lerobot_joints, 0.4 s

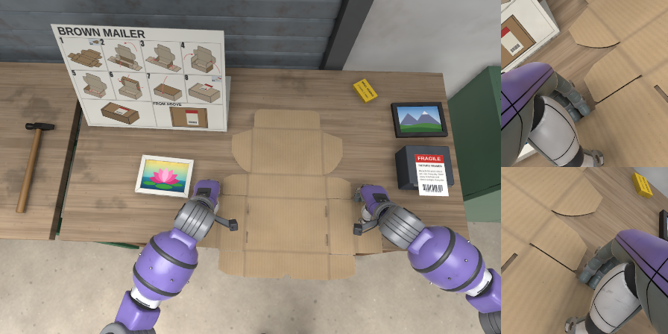R joints 86 38 -65 103 43 -83 56, 551 -125 869, -15 0 -99, 99 0 -15, 45, tips 15 16 124, 21 76 125, 4 78 125, -12 77 122. L joints 67 50 -37 100 47 -79 31, 551 280 869, -15 0 -99, -99 0 15, 45, tips 15 -17 124, 21 -77 125, 4 -77 125, -12 -78 122. Torso joints 410. Base. Camera 378 173 1784, 30 1 -95, 3 -100 0
{"right_j1.pos": 85.7, "right_j2.pos": 38.3, "right_j3.pos": -64.6, "right_j4.pos": 102.6, "right_j5.pos": 42.9, "right_j6.pos": -83.0, "right_j7.pos": 56.2, "right_grip.pos": 47, "right_thumb_x.pos": 15.2, "right_thumb_y.pos": 16.5, "right_thumb_z.pos": 124.2, "right_index_x.pos": 20.8, "right_index_y.pos": 76.1, "right_index_z.pos": 124.7, "right_middle_x.pos": 4.1, "right_middle_y.pos": 77.5, "right_middle_z.pos": 125.0, "right_ring_x.pos": -12.4, "right_ring_y.pos": 77.5, "right_ring_z.pos": 121.7, "left_j1.pos": 67.2, "left_j2.pos": 50.3, "left_j3.pos": -36.8, "left_j4.pos": 100.1, "left_j5.pos": 46.9, "left_j6.pos": -79.2, "left_j7.pos": 31.2, "left_grip.pos": 47, "left_thumb_x.pos": 15.1, "left_thumb_y.pos": -16.6, "left_thumb_z.pos": 124.2, "left_index_x.pos": 21.1, "left_index_y.pos": -77.0, "left_index_z.pos": 125.4, "left_middle_x.pos": 4.1, "left_middle_y.pos": -77.2, "left_middle_z.pos": 125.1, "left_ring_x.pos": -12.4, "left_ring_y.pos": -77.5, "left_ring_z.pos": 121.7, "t1.pos": 409.9, "forward.pos": 0.0, "left.pos": 0.0, "turn_left.pos": 0.0}

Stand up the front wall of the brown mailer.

{"right_j1.pos": 85.1, "right_j2.pos": 39.1, "right_j3.pos": -64.2, "right_j4.pos": 108.2, "right_j5.pos": 43.0, "right_j6.pos": -86.7, "right_j7.pos": 59.2, "right_grip.pos": 47, "right_thumb_x.pos": 15.1, "right_thumb_y.pos": 16.0, "right_thumb_z.pos": 124.5, "right_index_x.pos": 20.9, "right_index_y.pos": 75.4, "right_index_z.pos": 124.5, "right_middle_x.pos": 4.1, "right_middle_y.pos": 76.6, "right_middle_z.pos": 125.0, "right_ring_x.pos": -12.4, "right_ring_y.pos": 76.9, "right_ring_z.pos": 121.7, "left_j1.pos": 64.1, "left_j2.pos": 54.8, "left_j3.pos": -34.7, "left_j4.pos": 105.7, "left_j5.pos": 49.4, "left_j6.pos": -80.1, "left_j7.pos": 32.9, "left_grip.pos": 47, "left_thumb_x.pos": 15.2, "left_thumb_y.pos": -16.1, "left_thumb_z.pos": 124.5, "left_index_x.pos": 21.0, "left_index_y.pos": -75.5, "left_index_z.pos": 125.6, "left_middle_x.pos": 4.1, "left_middle_y.pos": -76.8, "left_middle_z.pos": 125.2, "left_ring_x.pos": -12.4, "left_ring_y.pos": -77.0, "left_ring_z.pos": 121.7, "t1.pos": 409.9, "forward.pos": -0.1, "left.pos": 0.0, "turn_left.pos": 0.0}
